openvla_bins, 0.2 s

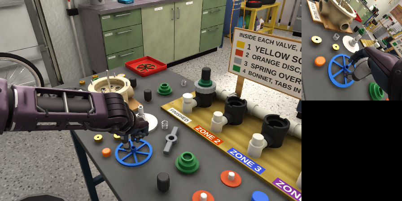R -52 119 626, 4 85 53, 34 -51 79, 29, tips 13 18 104, 20 60 106, 5 60 106, -8 34 55, -18 32 50. Base. Camera 471, -5 -85 -53

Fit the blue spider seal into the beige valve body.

129 128 129 128 128 128 92 128 128 128 128 128 128 128 128 128 128 128 128 128 128 128 128 128 128
